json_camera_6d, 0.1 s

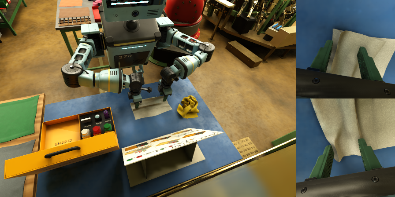R -82 33 952, -6 60 79, 33 76 -56, 45. L 104 -12 1000, -5 60 80, 32 77 -55, 45. Base. Camera 812, 6 -60 -80
{"right": {"position": [-0.082, 0.033, 0.952], "rotation": [0.943, -0.228, 0.242, 0.327, 0.763, -0.557], "gripper": 0.045}, "left": {"position": [0.104, -0.012, 1.000], "rotation": [0.944, -0.230, 0.235, 0.325, 0.768, -0.552], "gripper": 0.045}, "base": [0.000, 0.000, 0.000]}

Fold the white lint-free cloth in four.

{"right": {"position": [-0.080, 0.036, 0.946], "rotation": [0.944, -0.226, 0.241, 0.325, 0.764, -0.558], "gripper": 0.057}, "left": {"position": [0.105, -0.009, 0.994], "rotation": [0.945, -0.229, 0.234, 0.323, 0.768, -0.553], "gripper": 0.058}, "base": [0.000, 0.000, 0.000]}
